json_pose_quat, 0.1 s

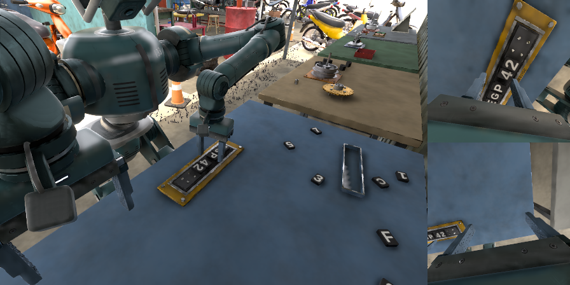R 417 -330 212, 0 1 -100, 0 -100 -1, 110. L 335 37 63, 0 -1 -100, -98 -20 0, 54. Base. Camera 635 -359 468, -48 65 -59, 79 61 3
{"right": {"position": [0.417, -0.330, 0.212], "rotation": [0.003, -1.000, 0.000, -0.002], "gripper": 0.110}, "left": {"position": [0.335, 0.037, 0.063], "rotation": [0.003, 0.773, -0.634, 0.003], "gripper": 0.054}, "base": [0.000, 0.000, 0.000]}

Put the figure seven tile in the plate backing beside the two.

{"left": {"position": [0.358, 0.088, 0.075], "rotation": [-0.001, 0.857, -0.516, -0.001]}}
